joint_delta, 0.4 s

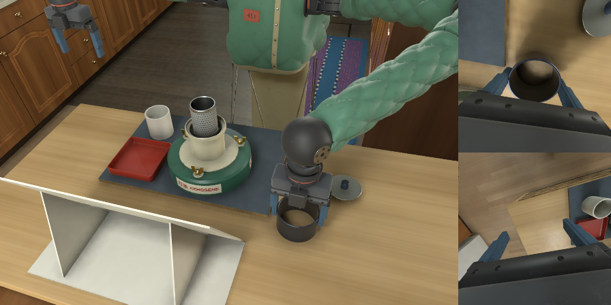R joints 124 66 -105 114 -72 99 -133, 653 -387 224, 0 0 -100, 0 100 0, 110. L joints 109 41 -115 85 -75 79 -140, 894 283 41, 0 0 -100, 0 100 0, 89. Torso joints 514. Camera 1367 335 663, -67 -29 -68, -34 94 -6

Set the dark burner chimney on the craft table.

L500500500501499500502518
